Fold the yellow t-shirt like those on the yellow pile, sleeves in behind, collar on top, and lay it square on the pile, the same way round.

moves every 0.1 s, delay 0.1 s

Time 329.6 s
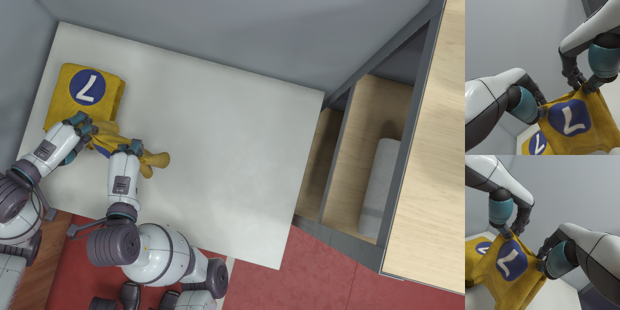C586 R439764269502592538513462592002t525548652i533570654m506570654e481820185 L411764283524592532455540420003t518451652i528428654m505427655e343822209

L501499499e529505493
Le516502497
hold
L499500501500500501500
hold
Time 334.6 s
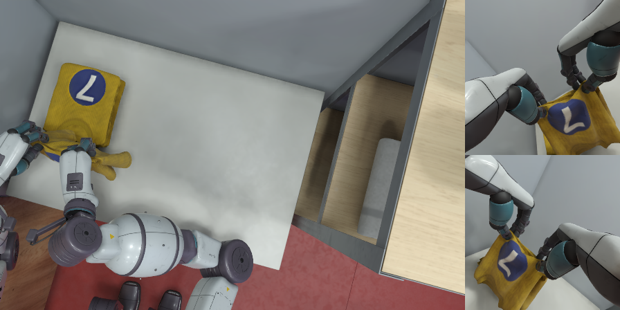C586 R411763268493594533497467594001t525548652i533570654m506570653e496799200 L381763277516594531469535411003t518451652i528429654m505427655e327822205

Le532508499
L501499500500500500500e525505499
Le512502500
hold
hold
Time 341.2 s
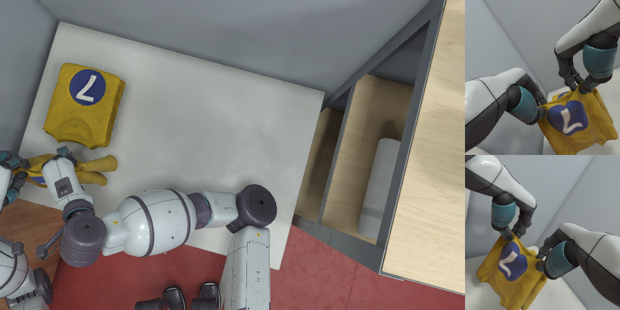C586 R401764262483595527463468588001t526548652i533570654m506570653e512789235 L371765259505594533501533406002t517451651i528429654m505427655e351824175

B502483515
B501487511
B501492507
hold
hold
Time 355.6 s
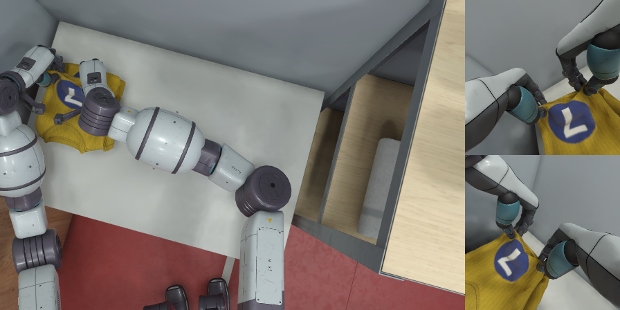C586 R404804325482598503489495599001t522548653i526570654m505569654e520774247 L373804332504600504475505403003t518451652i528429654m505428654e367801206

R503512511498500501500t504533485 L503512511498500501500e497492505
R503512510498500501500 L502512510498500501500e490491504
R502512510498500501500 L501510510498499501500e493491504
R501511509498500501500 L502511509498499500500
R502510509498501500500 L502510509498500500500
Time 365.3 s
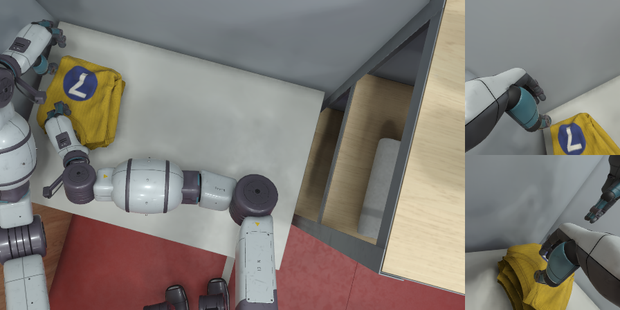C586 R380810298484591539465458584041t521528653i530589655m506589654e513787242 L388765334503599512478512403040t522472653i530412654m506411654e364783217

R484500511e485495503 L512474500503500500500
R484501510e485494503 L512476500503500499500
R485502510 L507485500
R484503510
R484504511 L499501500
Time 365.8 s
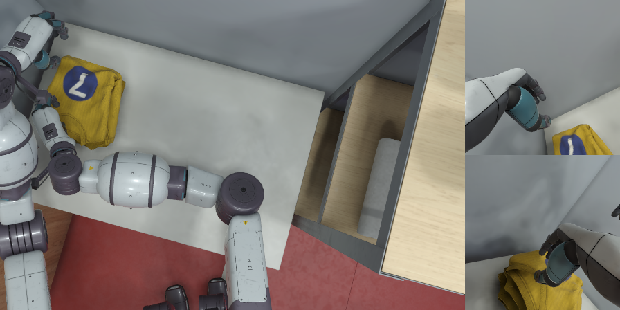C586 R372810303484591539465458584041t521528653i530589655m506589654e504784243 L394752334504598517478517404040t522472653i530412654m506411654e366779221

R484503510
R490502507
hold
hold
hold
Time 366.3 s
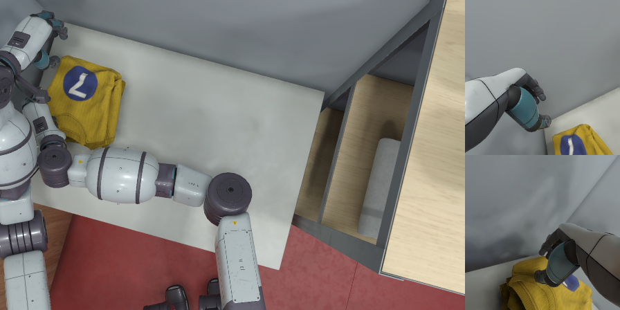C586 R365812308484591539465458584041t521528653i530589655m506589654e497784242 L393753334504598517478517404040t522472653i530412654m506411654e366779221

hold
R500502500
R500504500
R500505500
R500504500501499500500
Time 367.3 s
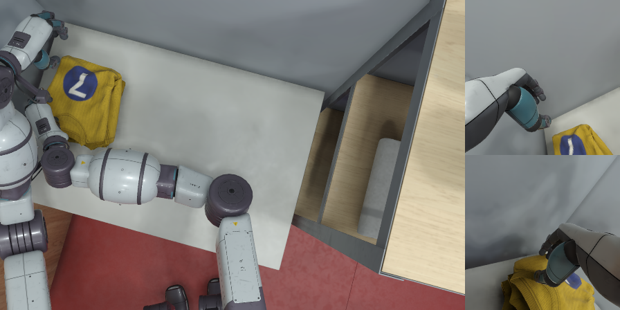C586 R366815308483591539465457583041t521528653i530589655m506589654e498786241 L393753334504598517478517404040t522472653i530412654m506411654e366779221

R500505500
R500504499
R500504499
R500505500
R500505500
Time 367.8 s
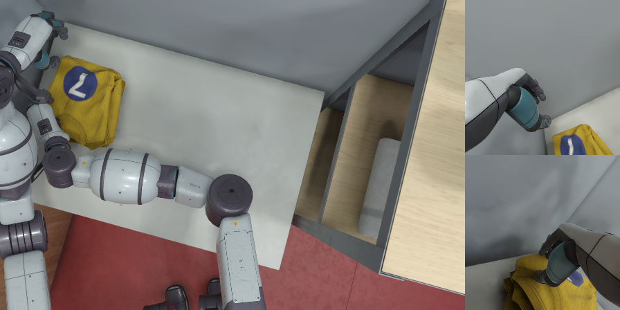C586 R366817307483591539465457583041t521528653i530589655m506589654e498786241 L393753334504598517478517404040t522472653i530412654m506411654e366779221

R500505500
R500500501
R500499501t501498500
Rt501497500
hold
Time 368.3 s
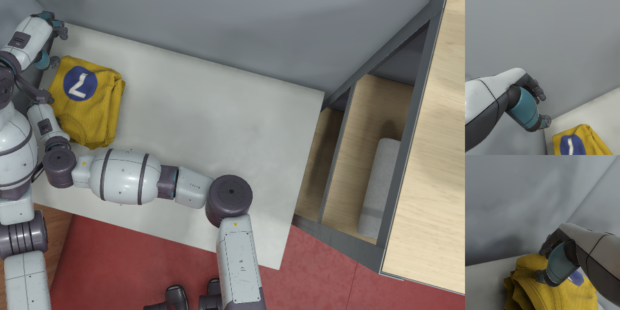C586 R366817307483591539465458584040t521529653i530589655m506589654e498786241 L393752334504598517478517404040t522472653i530412654m506411654e366779221

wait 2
Rt500498501
hold
R500501500
hold
R499502500
R498501501
R497501501
R496501502t501498500
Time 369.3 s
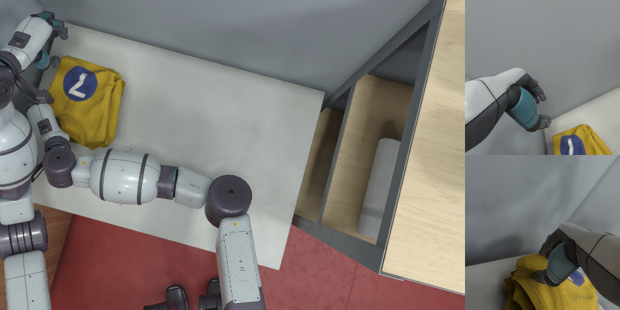C586 R365818308483591539465458584041t521528653i530589655m506589654e497786241 L394752334504598517478517404040t522472653i530412654m506411654e366779221

R496502502
R496501502t502499500
R496501501
R495501501
R496501501t503500501
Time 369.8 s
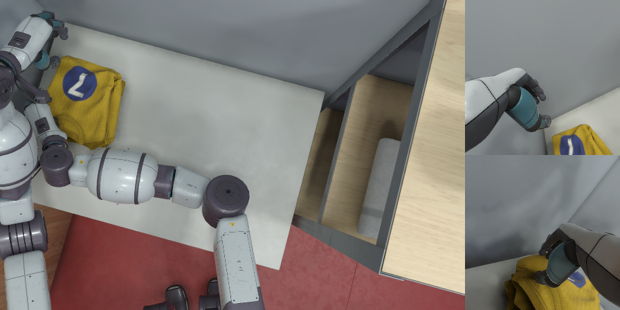C586 R364818308484591539465458584042t520527653i530589655m506589654e496786241 L394752334504598517478517404040t522472653i530412654m506411654e366779221

hold
hold
Rt502501500
R499502501
hold
Rt502500499
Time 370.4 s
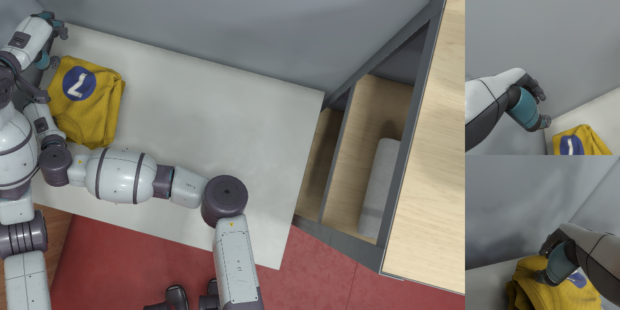C586 R363818308483591539465458584041t522528654i530589655m506589654e495786241 L394752334504598517478517404040t522472653i530412654m506411654e366779221

hold
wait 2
R500496500
R500492500
R501490500
R501491499t499500501
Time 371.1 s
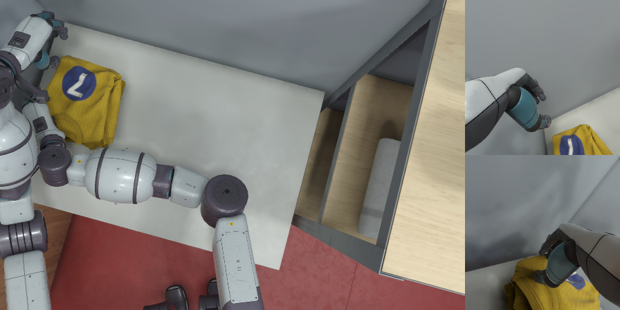C586 R363816308483591539465458584041t523527653i530589655m506589654e495786241 L393753334504598517478517404040t522472653i530412654m506411654e366779221

R502492499
R502493500t498500500
R505494499
R507495498500501500500
R512496497500502500500
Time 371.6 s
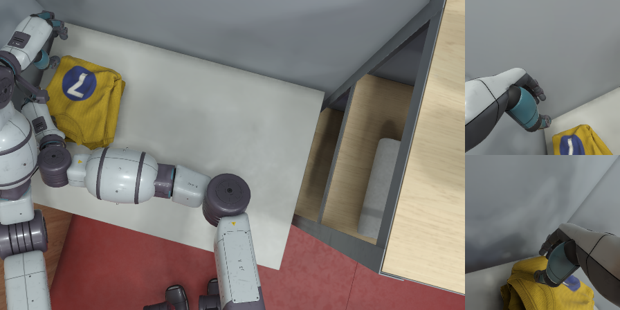C586 R365812308483591539465457584041t521527653i530589655m506589654e496785242 L393753334504598517478517404040t522472653i530412654m506411654e366779221

R515497496500503500500e512499502
R519497495500503500500
R520497493500503500500
R522498493500504499500
R522499493500504499500
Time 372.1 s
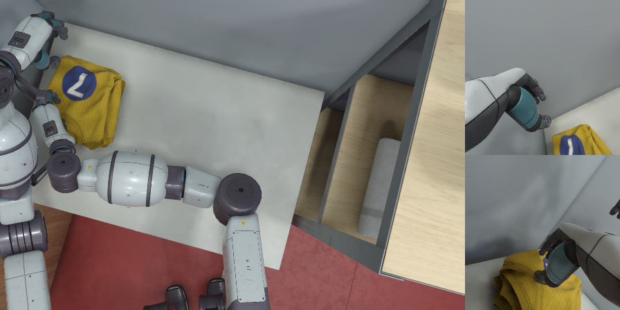C586 R374810305485590540470457585041t521527653i530589655m506589654e503786242 L393753334504598517478517404040t522472653i530412654m506411654e366779221

R522499493500504500500
R521500494500504500500e515502499
R519501494500504499500e514500500
R519501494500503499500
R518502494499503500500
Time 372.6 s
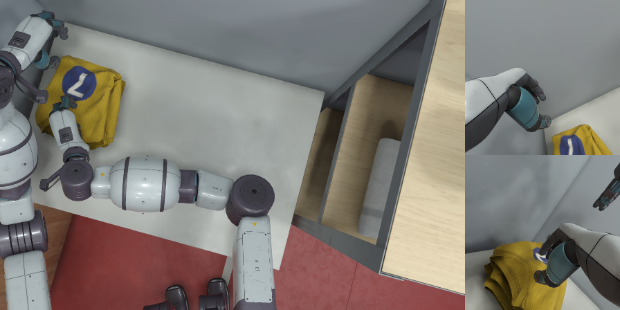C586 R385810302488590542476457587041t521527653i530589655m506589654e512788241 L394753334504598517478517404040t522472653i530412654m506411654e366779221

R519503495499504500500
R518504494500503500500
R519505495500503499500e514502497
R519505495500503499500e514502497
R518506494500503500500e513504496
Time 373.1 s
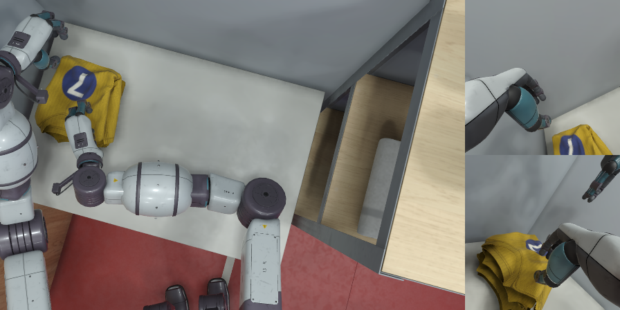C586 R396812299491590542481457588041t521527653i530589655m506589654e520790239 L393752334504598517478517404040t522472653i530412654m506411654e366779221

R519508494500503500500e514505495
R517507495500503499500
R511504497
R504502499
hold
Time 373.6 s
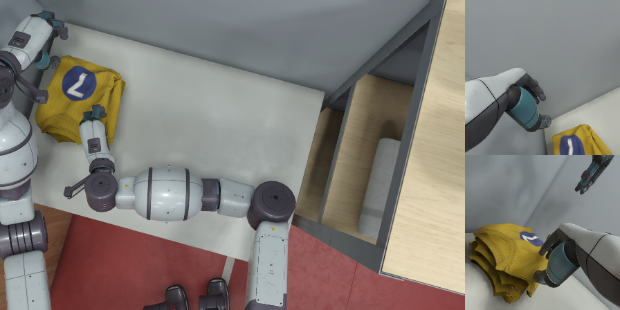C586 R404815296493590542484457589041t521527653i530589655m506589654e526792237 L394752334504598517478517404040t522472653i530412654m506411654e366779221

hold
hold
hold
R499501500
R499503500
R499504500
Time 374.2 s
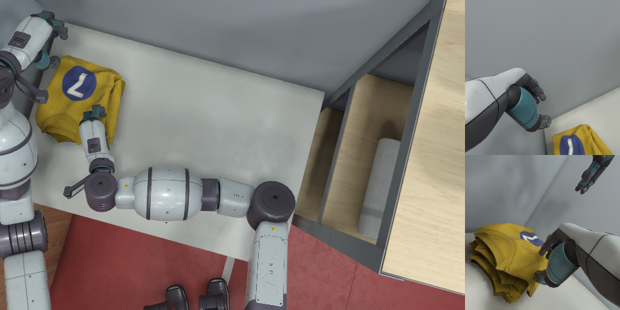C586 R403815296493590542484457589041t521527653i530589655m506589654e526792237 L393753334504598517478517404040t522472653i530412654m506411654e366779221

R499504500
R499504499
R500504499
R500504500
R500504501
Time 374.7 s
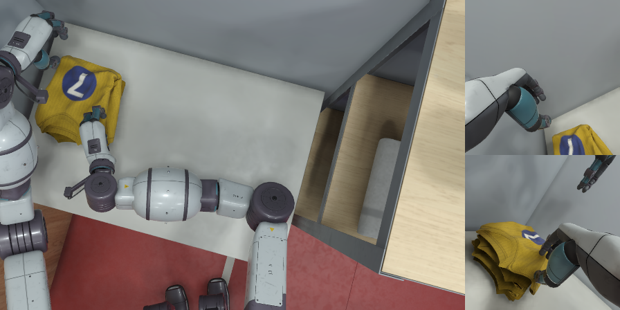C586 R403817296493590542484457589041t521527653i530589655m506589654e526793236 L393753334504598517478517404040t522472653i530412654m506411654e366779221

R500503500
R500503500
R500504500
R500504500
R500499500t500500501
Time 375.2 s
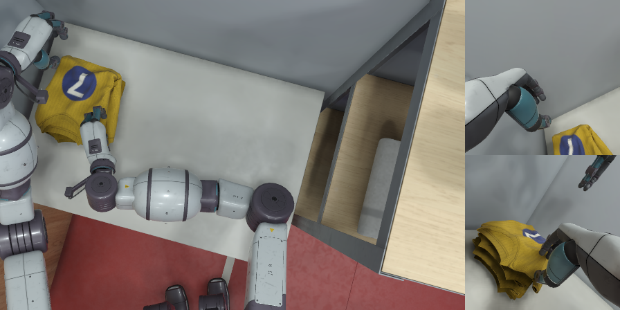C586 R403819296493590542484457589040t521528653i530589655m506589654e526794236 L393752334504598517478517404040t522472653i530412654m506411654e366779221

R500499501t500499501
hold
Rt500499500
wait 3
Rt500499500
R500501500
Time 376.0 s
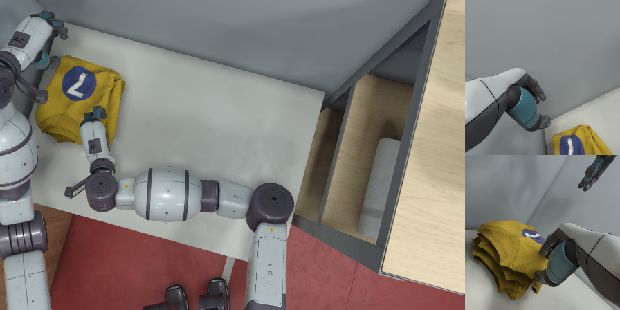C586 R403818296493590542484457589040t521528653i530589655m506589654e526794236 L393752334504598517478517404040t522472653i530412654m506411654e366779221

hold
hold
Rt500498500
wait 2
R499501501
R498501501
R496501501
R495501501
R495501502t501499501
R495501502t502499501
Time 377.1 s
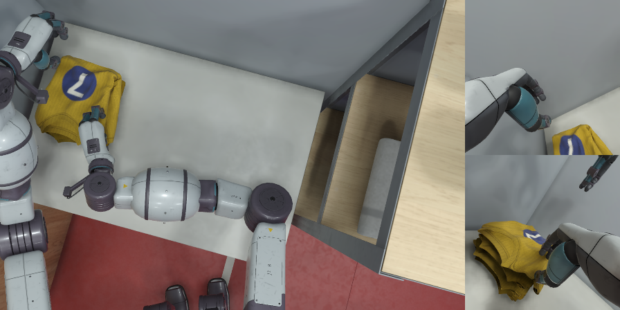C586 R402818296493590542484457589041t520527653i530589655m506589654e524794236 L394752334504598517478517404040t522472653i530412654m506411654e366779221

R495501501
R495501501
R494501501
R494501501
R495501501t502499500
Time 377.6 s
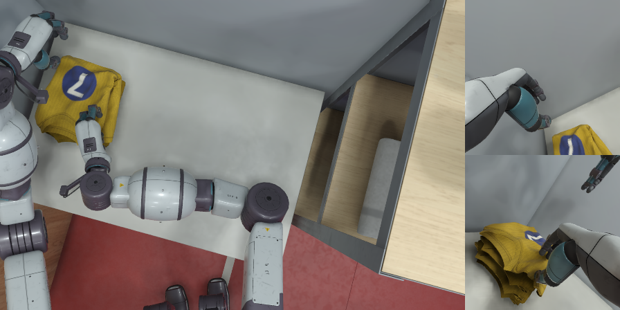C586 R399818297493590542484457589041t521527654i530589655m506589654e522794236 L394752334504598517478517404040t522472653i530412654m506411654e366779221

R498501501t503499500
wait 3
Rt501499500
hold
hold
R499501501
R497501501
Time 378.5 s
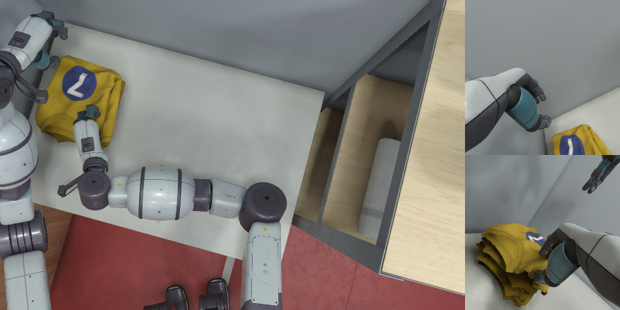C586 R398818297493590542484457589041t522528653i530589655m506589654e521795236 L393752334504598517478517404040t522472653i530412654m506411654e366779221

R495501502
R494501502t500499500
R494501502
R494501502
R495501502
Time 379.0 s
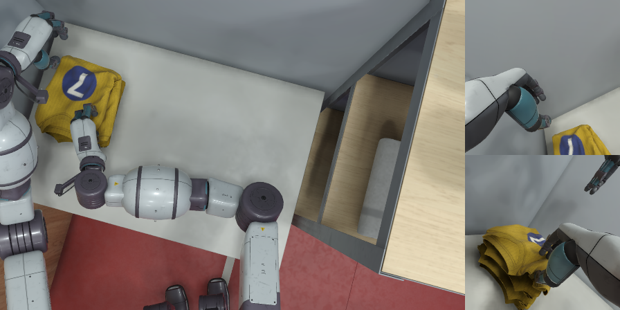C586 R396818298493591542484457589041t521527653i530589655m506589654e519795236 L393752334504598517478517404040t522472653i530412654m506411654e366779221

R495501502
R495501502
R495501502t501500500
R495501501
Rt502500500
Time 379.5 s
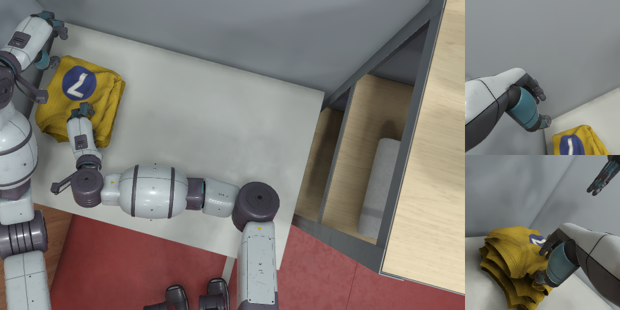C586 R393818299493590542484457589041t521527653i530589655m506589654e516795236 L393752334504598517478517404040t522472653i530412654m506411654e366779221

hold
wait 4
Rt501499501
R500499500
R500494500
R500490501
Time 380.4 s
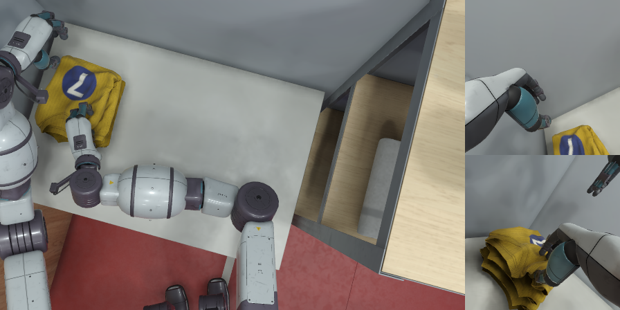C586 R393818299493590542484457589041t522528654i530589655m506589654e515795236 L393753334504598517478517404040t522472653i530412654m506411654e366779221

R500488501
R499489500t499501500
R496490498t499501499
R493491497
R490493495e490496503
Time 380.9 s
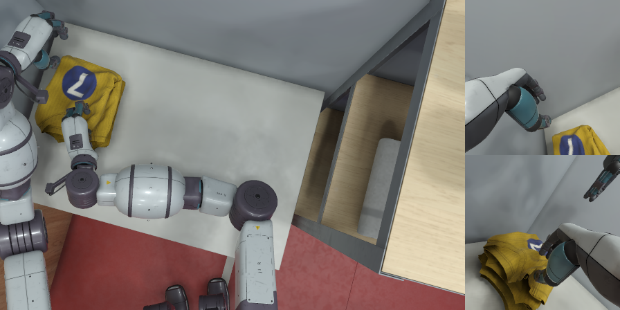C586 R392812298493590542484457589040t521528653i530589655m506589654e514793237 L394753334504598517478517404040t522472653i530412654m506411654e366779221

R488495494e489497502
R488498494e488499500
R489502494500501501500e489502499
R490505495
R491507495
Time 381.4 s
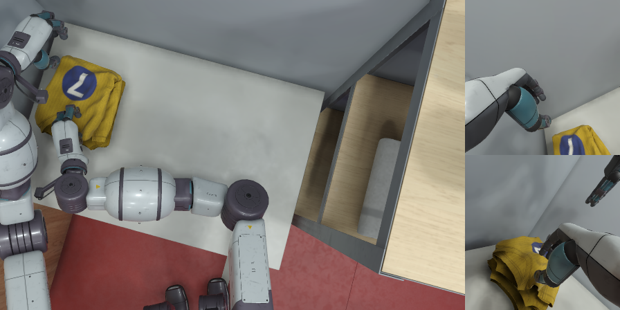C586 R386811295493590542485457589040t521528653i530589655m506589654e509792238 L393753334504598517478517404040t522472653i530412654m506411654e366779221

R495504497499500500500
hold
hold
hold
hold
hold
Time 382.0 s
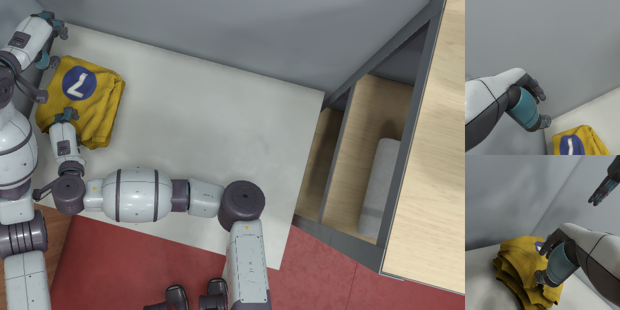C586 R384813294493591541485458590040t521528653i530589655m506589654e506794237 L393753334504598517478517404040t522472653i530412654m506411654e366779221

R499502500
R499504500
R500506500
R500506501
R500506501
R500506500
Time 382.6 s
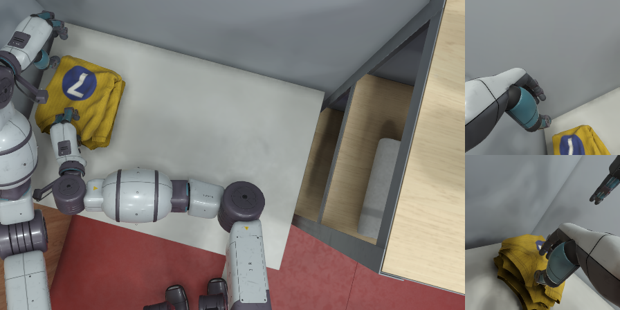C586 R384815295493591541485458590040t521528653i530589655m506589654e506795237 L393753334504598517478517404040t522472653i530412654m506411654e366779221

R500506500
R500505500
R499505500
R499504500
R500504500
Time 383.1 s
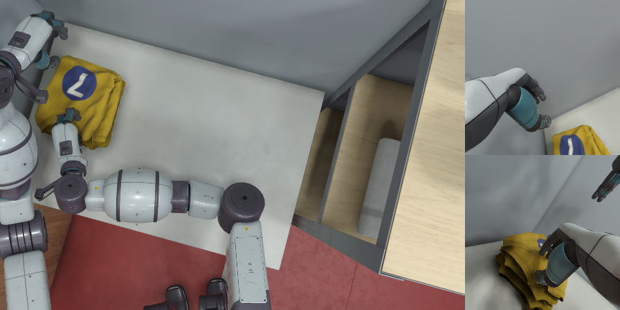C586 R384818295493591541485458590040t521528653i530589655m506589654e506796236 L393753334504598517478517404040t522472653i530412654m506411654e366779221

R500504500
R500504500
R500500500
hold
R500500501t500498501
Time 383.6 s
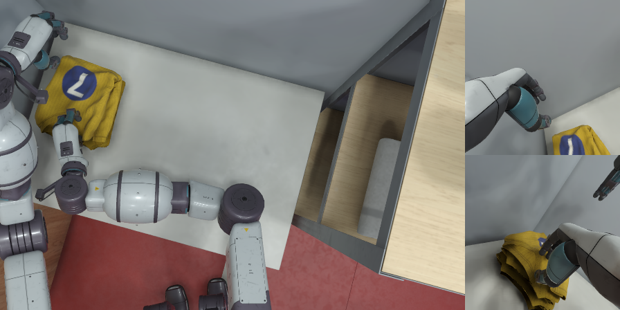C586 R384819294493591541485458590039t521529653i530589655m506589654e506797235 L394752334504598517478517404040t522472653i530412654m506411654e366779221

hold
Rt501498501
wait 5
Rt500498500
R502501500
R504501500
R505501500t500497500
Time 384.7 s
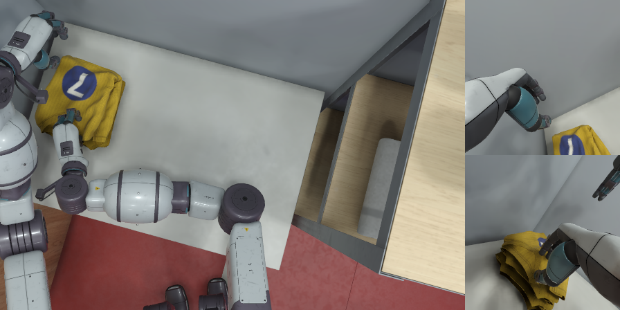C586 R384819294493591541485458590040t522528653i530589655m506589654e506797235 L393753334504598517478517404040t522472653i530412654m506411654e366779221

R505500500
R505501499
R504501499
R504501499t499498500
R505501500
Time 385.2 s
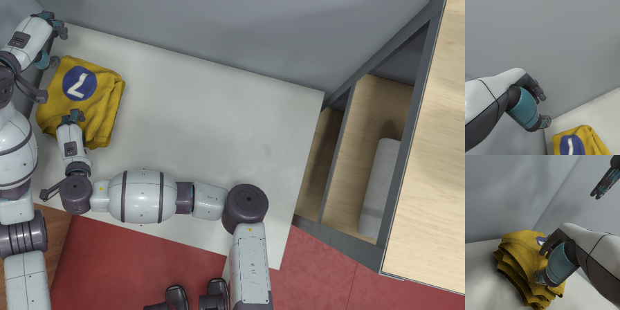C586 R387819294493591541486458590041t522527653i530589655m506589654e509797235 L393753334504598517478517404040t522472653i530412654m506411654e366779221

R505501500t498498501
R505501500
R505501499
R505501499t497498500
hold
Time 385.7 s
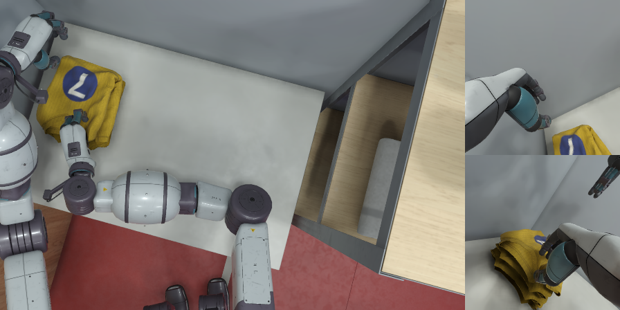C586 R389819294493591541486458590040t522528654i530589655m506589654e511798235 L393753334504598517478517404040t522472653i530412654m506411654e366779221

hold
hold
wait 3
R500496500
R500492500t499497500
R500489500t500498500
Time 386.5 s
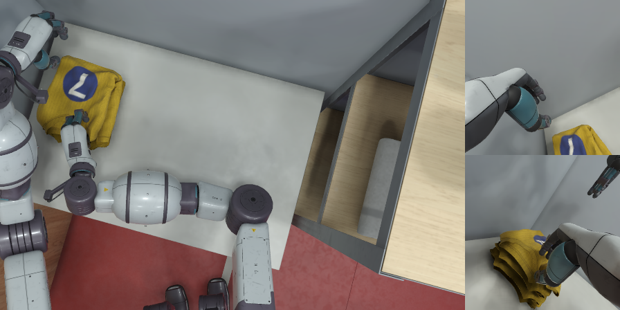C586 R390818294493591541486458590042t520527653i530589655m506589654e512798235 L393753334504598517478517404040t522472653i530412654m506411654e366779221

R500489499t501501500
R501490498
R503491497
R507491496500501500500
R509492495
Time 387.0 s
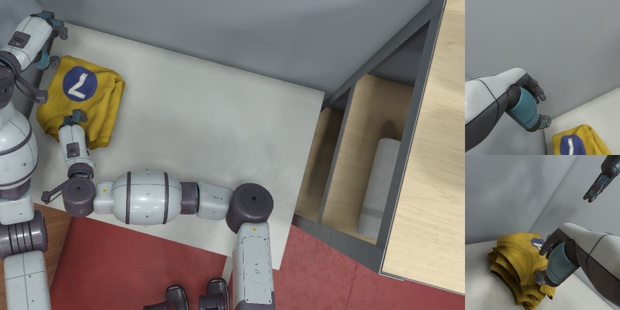C586 R391813293493591542486458590041t521527654i530589655m506589654e512796235 L393753334504598517478517404040t522472653i530412654m506411654e366779221

R511493493499502499500e507496502
R512494493
R508495496
R503499498499501500500
R500500500
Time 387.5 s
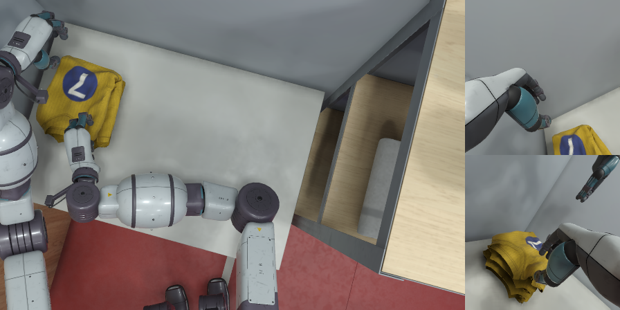C586 R396809290494591541487459590041t521527654i530589655m506589654e516795236 L394753334504598517478517404040t522472653i530412654m506411654e366779221

hold
hold
hold
R499498503498496499500t501497500i500503500m500503500 L501491499t500504500i500496500m500497500
R497496506495492499500t501494500i500506500m500506500 L502483498499500500500t500507500i500492500m500493500
R497495508494490499500t500491500i500509500m500510500 L502479497t500510500i500490500m500490500
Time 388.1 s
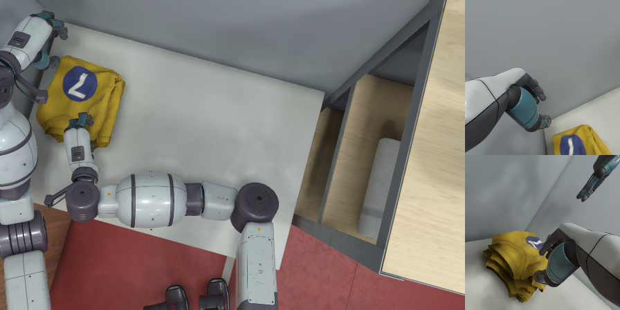C586 R395809290494592539486460591042t521527654i530589655m506589654e516795236 L393751334504598517478517404041t522473653i530411654m506411654e366778221

R496496507494490499500t500489500i500511500m500511500 L502480497498500501500t500511500i500489500m500489500e493481506
R495497507494490499500t500488500i500511500m500511500 L502480497t500512500i500489500m500489500e486478505
R494496507494490498500t500488500i500511500m500511500 L501479497498500501500t500512500i500489500m500489500e490479505
R494497507494490498500t500489500i500511500m500511500 L501481497t500512500i500489500m500489500e498483506
R493497507494490498500t500489500i500511500m500511500 L502479498499500500500t500511500i500489500m500489500
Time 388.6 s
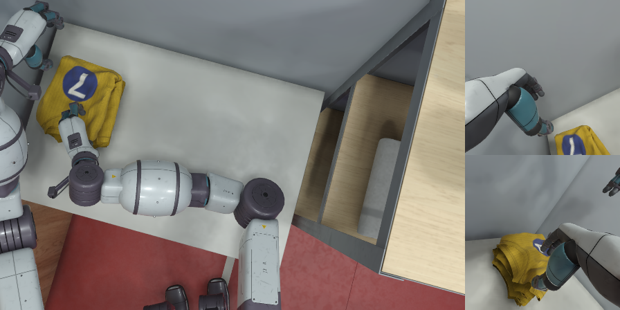C586 R393807293491596528468471590073t521511654i530605655m506605654e518790240 L395741333503599514478514403074t521489654i530395655m506395654e363768224

R493497507494491498500t500489500i499511500m500511500 L503480498499500500500t500511500i500489500m500489500
R492497507494491498500t500488500i499511500m500511500e498486507 L502480497498500500500t500511500i500489500m500488500
R492499507494490498500t500489499m500511500e497486507 L502480497t500511499i500493501m500488500
R491498507495490498500t500489498i500507499m500511500e495488507 L502479497499499500500t500510498i500491499m500489500
R491500505495490497500i500508499m500508500 L503481497499499501500i500493499
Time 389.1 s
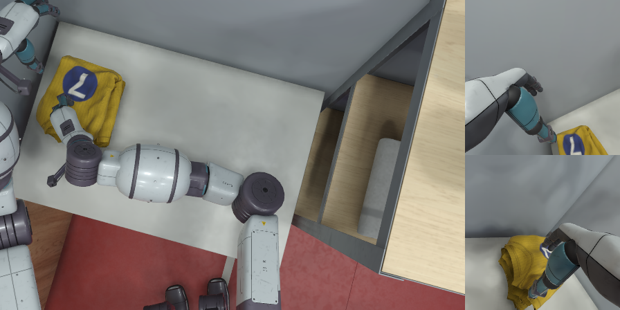C586 R389806297492598515451483585109t521493654i529622655m506622655e517783243 L396730331503599512478512403110t521507653i530377655m506377655e364760228

R490498506495491497500 L503480498499500501500t500504499
R489499505495491497500 L502479498498500500500e495478503
R489500505495490497500 L501480497498500500500e489475501
R488500505495490496500 L500480497e492478501
R487500505495490496500 L502480497499500500500
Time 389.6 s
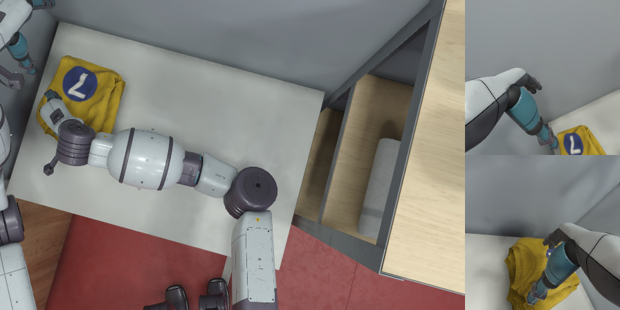C586 R383806299497600505436494576119t521486652i530628654m506630655e511777246 L397719330502600509479509403119t521514652i530370653m506370655e363749230

R486501505496491496500 L503480497
R487501506496491496500 L502481498499500501500
R485501505496490496500 L501489499
R484501506496490496500 L500495499
R483503505496491495500
